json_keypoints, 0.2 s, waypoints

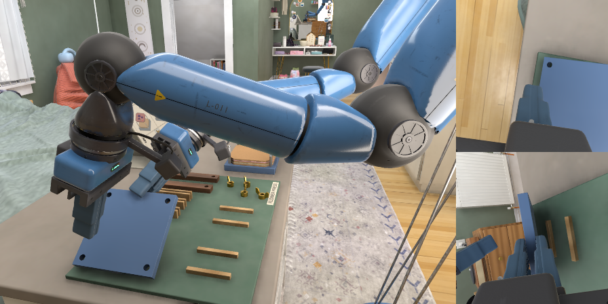R 634 220 96, 40 75 -53, 0 -58 -82, 12. L 643 355 111, 34 0 -94, 0 -100 0, 0. Base. Camera 354 680 362, 24 -90 -36, -97 -25 -2
{"right": {"points": [585.5, 130.0, 159.5, 633.8, 228.8, 108.9, 633.8, 210.3, 82.9]}, "left": {"points": [602.9, 355.5, 224.2, 643.4, 345.0, 111.3, 643.5, 365.0, 111.3]}, "base": [0.0, 0.0, 0.000]}

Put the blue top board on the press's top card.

{"right": {"points": [585.7, 131.1, 176.4, 634.1, 226.7, 121.6, 634.1, 215.3, 105.2]}, "left": {"points": [602.3, 355.3, 224.3, 642.8, 344.9, 111.4, 642.9, 364.9, 111.4]}, "base": [0.1, -0.2, 0.000]}
